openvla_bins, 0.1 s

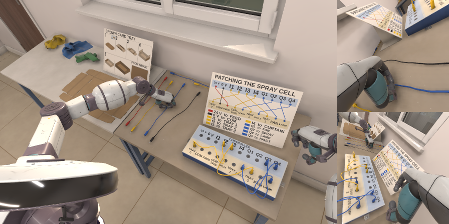R 513 154 887, 8 64 76, -20 -74 64, 19, tips 24 31 133, 25 86 135, 9 54 93. L -7 -30 1413, 13 49 86, -99 10 10, 0, tips 24 -48 133, 28 -66 135, 8 -55 93. Base. Camera 1084, -14 -61 -78

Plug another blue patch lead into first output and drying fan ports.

128 128 128 128 128 128 41 128 128 128 128 128 128 128 128 128 128 128 127 128 128 128 0 128 127 128 128 129 128 128 128 128 128 128 128
